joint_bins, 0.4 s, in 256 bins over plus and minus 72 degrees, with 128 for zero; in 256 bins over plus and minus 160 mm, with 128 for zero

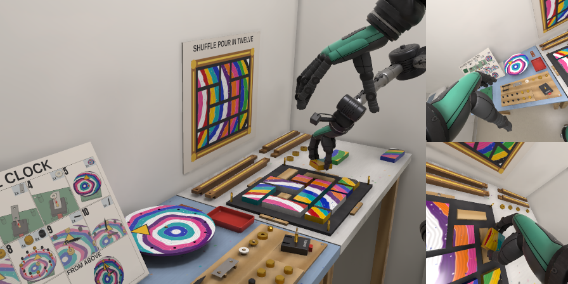R joints 80 61 -101 123 40 -94 122, 419 -264 65, -1 0 -100, 59 -81 0, 45, tips 15 16 124, 24 76 125, 6 76 125, -10 42 56, -22 42 51. L joints 44 82 -1 130 85 -97 40, 377 309 386, 0 0 -100, -100 0 0, 96, tips 15 12 123, 21 -106 124, 4 -106 125, -13 -107 122, -28 -104 102. Torso joints 302. Base. Camera 364 1119 574, 26 -91 -32, -96 -28 1

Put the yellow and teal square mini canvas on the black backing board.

133 101 126 112 126 143 106 82 128 128 128 128 128 128 128 128 128 128 128 128 128 128 128 129 128 128 128 128 128 128 255 128 128 128 128 128 128 128 128 128 128 128 128 128 128 128 128 128 128 128
